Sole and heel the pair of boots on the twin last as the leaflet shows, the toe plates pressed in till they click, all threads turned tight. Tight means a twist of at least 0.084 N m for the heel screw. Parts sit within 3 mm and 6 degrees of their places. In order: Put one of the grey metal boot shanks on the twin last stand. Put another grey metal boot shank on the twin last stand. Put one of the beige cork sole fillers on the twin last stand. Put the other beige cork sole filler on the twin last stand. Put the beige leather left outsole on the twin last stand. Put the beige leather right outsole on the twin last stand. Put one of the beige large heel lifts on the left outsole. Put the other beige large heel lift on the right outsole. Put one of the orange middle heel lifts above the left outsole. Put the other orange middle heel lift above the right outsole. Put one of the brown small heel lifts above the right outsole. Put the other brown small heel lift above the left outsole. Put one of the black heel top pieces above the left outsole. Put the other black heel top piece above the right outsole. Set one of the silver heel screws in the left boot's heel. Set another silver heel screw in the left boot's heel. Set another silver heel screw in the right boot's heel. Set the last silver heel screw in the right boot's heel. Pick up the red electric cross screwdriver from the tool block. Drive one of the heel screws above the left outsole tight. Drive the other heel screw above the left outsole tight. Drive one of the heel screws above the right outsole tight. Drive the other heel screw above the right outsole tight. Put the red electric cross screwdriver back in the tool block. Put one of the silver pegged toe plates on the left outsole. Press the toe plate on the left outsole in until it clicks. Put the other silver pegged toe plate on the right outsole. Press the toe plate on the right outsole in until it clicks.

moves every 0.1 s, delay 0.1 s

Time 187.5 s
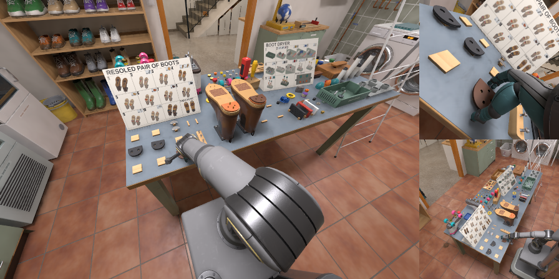C551 R474635341499600502463498593067t513500605i517579605m503579605e522548260 E478550

Rt500503500i500498500m500497500
Rt500505500i500496500m500495500
Ri500496500
Rt500505500i500496500m500495500
Rt500505500i500496500m500495500
Rt500505500i500496500m500495500
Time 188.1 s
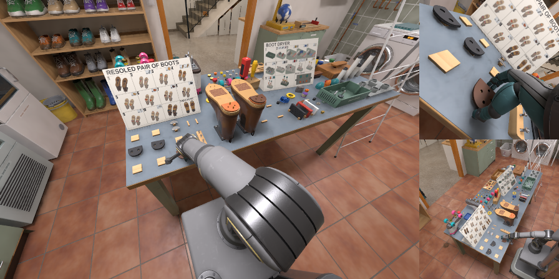C551 R474635341499600502463498593057t513505605i517575605m503573605e522548260 E478550

Rt500504500i500496500m500495500
Rt500499500i500496500m500499500
Ri500496500
Rt500501500i501500500m500499500
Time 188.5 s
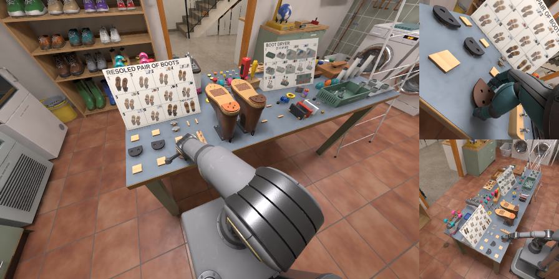C551 R474635341499600502463498593052t513506605i517570605m503571605e522548260 E478550

Rt500513499i500495499m500496499
Rt501524497i500489499m500492499
Rt502530495i499483498m500490498
Rt502528495
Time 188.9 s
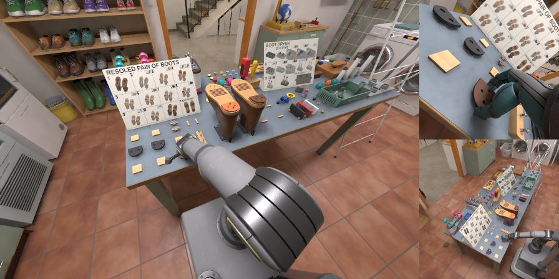C551 R474635341499600502463498593048t513509604i518570605m503570605e522548260 E478550

Rt502528494i500481497m500488498
Ri500481497
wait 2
R503488502
R506476503
R514461508
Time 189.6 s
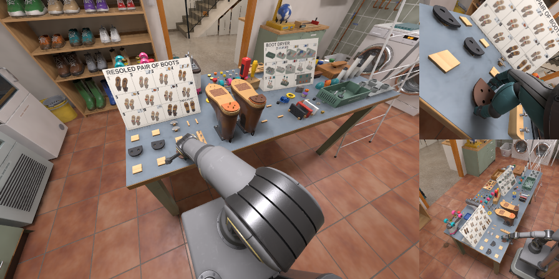C551 R475633342500600502463498593048t513509605i518569605m503570605e524548259 E478550

R523453512
R531447516
R535445518
R536445519
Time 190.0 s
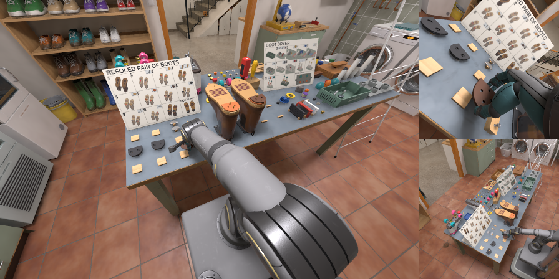C551 R483616346499600502463498593048t513509605i518569605m503570605e530549253 E478550

R537445519
R537445519
R537445519
R536447519
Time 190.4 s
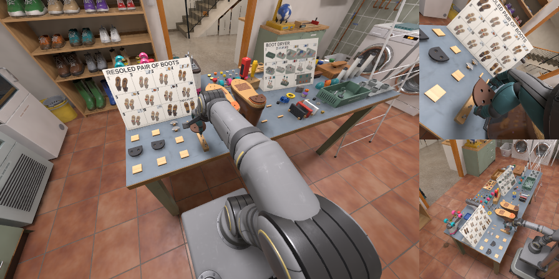C551 R496596352499600502463497593048t513509605i518569605m503570605e532549254 E478550

R537451520
R541466522
R545482524
R548496525
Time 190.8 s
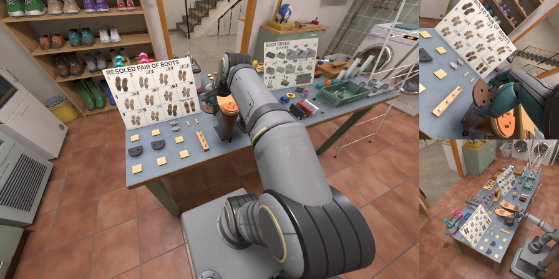C551 R510580359499600502463498593048t513509605i518569605m503570605e532547260 E478550

R547502524
R537507519
R524509513
R511507506
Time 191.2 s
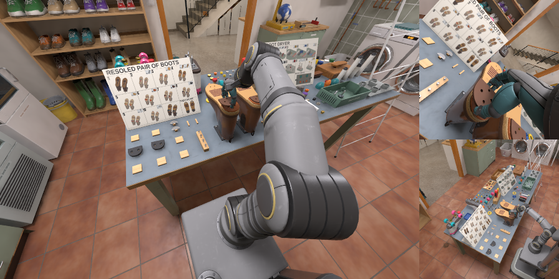C551 R525581367499600502463498593048t513509605i518569605m503570605e533547266 E478550

hold
hold
R500500501
hold
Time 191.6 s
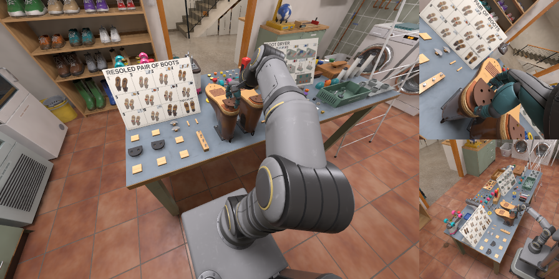C551 R527582368499600502463498593048t513509605i518569605m503570605e533546266 E478550

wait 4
R500501500
R500503500500499499500
R500505500500498499500
R500506501
R500506501
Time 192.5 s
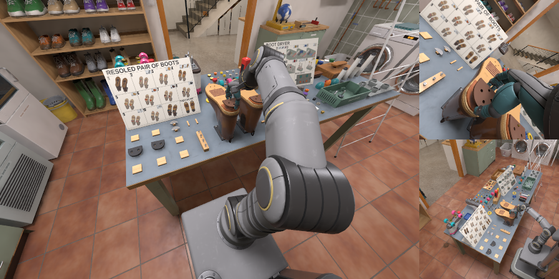C551 R527584368500600502462498592048t513509605i518569605m503570605e533546266 E478550

R500506501
R500505501
hold
hold
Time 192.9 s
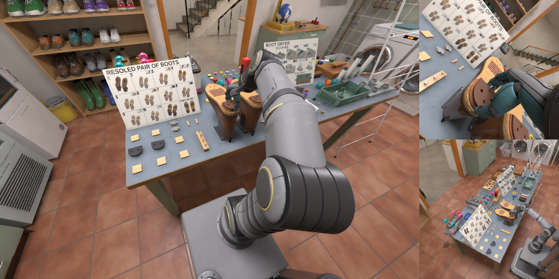C551 R527586368500600502462498592048t513509605i518569605m503570605e533546266 E478550

hold
Rt500521496i499486498m501491498
R500501500t500507500i500495500m500497500
R500500500t500499500i500501500m500501500
Rt500499500i500502500m500502500
R500499501t500499500i500502500m500502500
R500497501t500498500i500502500m500502500
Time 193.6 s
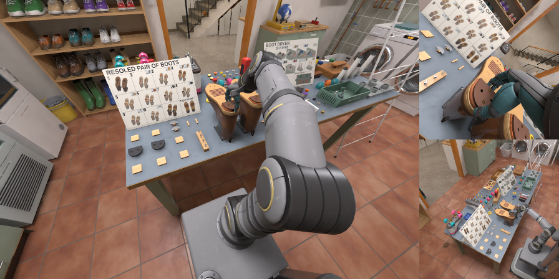C551 R527586368500600502462498592052t513507605i518572605m503572605e533547266 E478550

R499490501t500494500i500505500m500505500
R495483502t500491500i500509500m500508500
R481483504t500493500i500506500m500506500
R465490507t500497500
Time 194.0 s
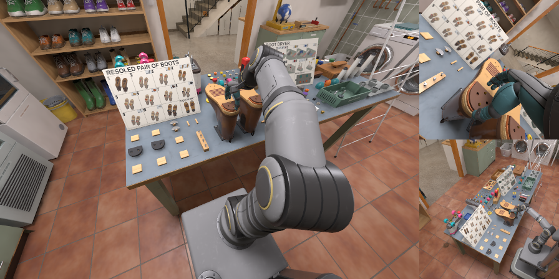C551 R525581368500600502461498592067t513499605i518579605m503579606e532546267 E478550

R450500509
R441508510
R438515509
R437518507
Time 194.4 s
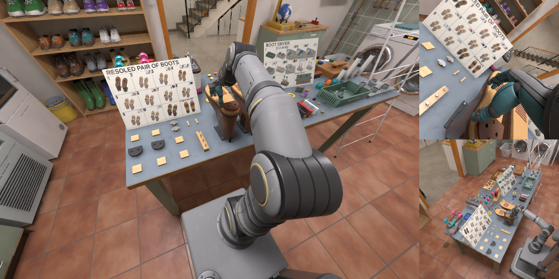C551 R505583371501600502462498592067t513499605i518579605m503579606e531546271 E478550

R438521505
R438522503
R439522500
R440523498500500501500
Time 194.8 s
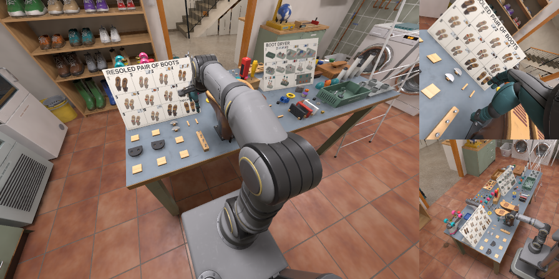C551 R483590372501600502462498592067t513499605i518579605m503579606e527546277 E478550

R440523495
R441525492
R441525489
R442525486
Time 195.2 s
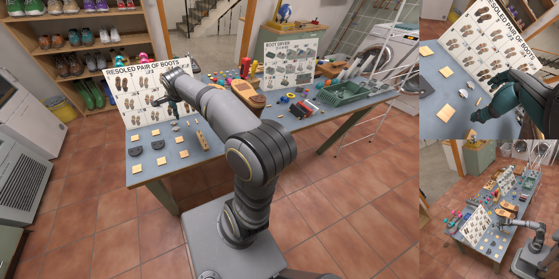C551 R461599369500600502462498592067t513499605i518579605m503579606e523547284 E478550

R443526483
R445526480
R447527476500501501500
R449527472
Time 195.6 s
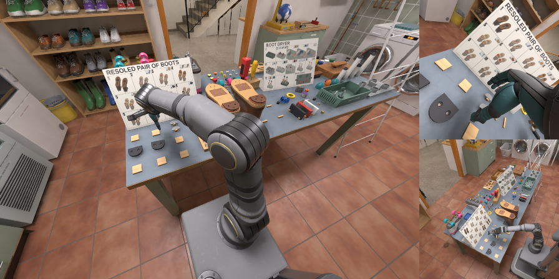C551 R441609362500600502462498592067t513499605i518579605m503579606e515550290 E478550

R451527469
R455526467
R462526468
R469525471
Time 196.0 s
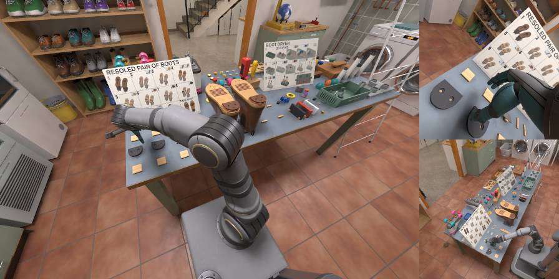C551 R424618351500600502462498593067t513499605i518579605m503579606e506554292 E478550

R478523478
R485519484
R493511491
R498505496
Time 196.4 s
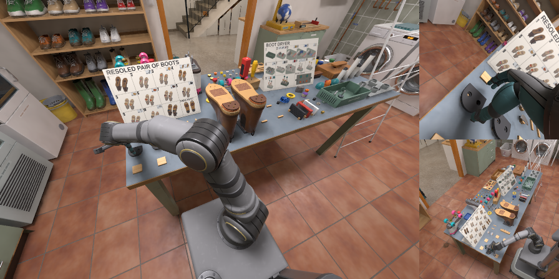C551 R418626344500600502462498593067t513499605i518579605m503579606e501556292 E478550

R500500500
hold
hold
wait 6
R499509501e498502505
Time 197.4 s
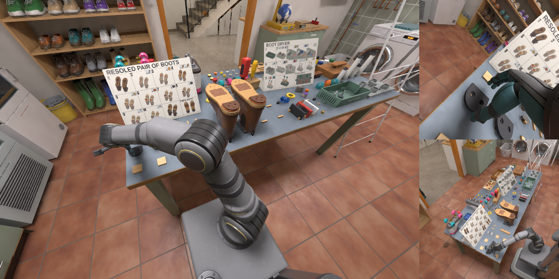C551 R418626344499600502462498593067t513499605i518579605m503579606e501556292 E478550

R498519501e495505507
R498523501
R499519500
R501510500
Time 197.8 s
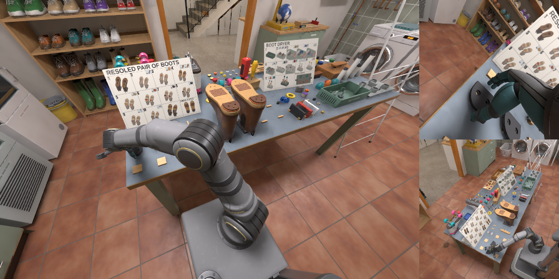C551 R417633344499600502462498593067t513499605i518579605m503579606e499558294 E478550

hold
R501500501
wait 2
Rt500504500i500496500m500495500
hold
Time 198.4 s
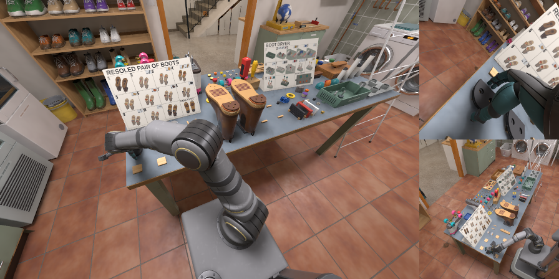C551 R417634344499600502462498593067t513499605i518579605m503579606e498558295 E478550

Ri500496500
Rt499504500i500495500m500495500
Rt499504500m500495500
Ri500495500m500495500
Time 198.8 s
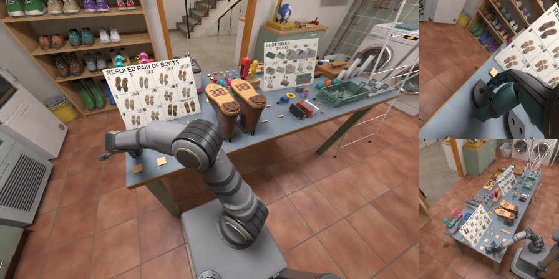C551 R417634344499600502462498593057t513504605i518574605m503573606e498558295 E478550

Rt500504500i500495500m500495500
Ri500495500m500495500
Rt500503500i500495500m500495500
Rt500499500i500498500m500500499
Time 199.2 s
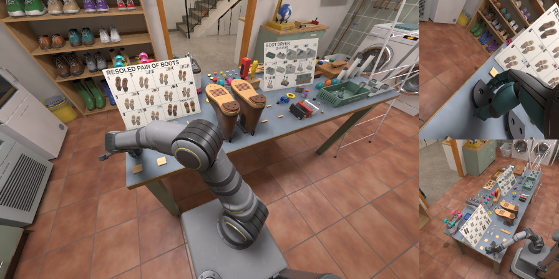C551 R417634344499600502462498593049t513507605i517568605m503568606e498558295 E478550

Rt500510499i500495499m500497499
Rt501521497i500489498m501494498
Rt502530495i500484497m501491498
Rt502527495i500483497m500490498
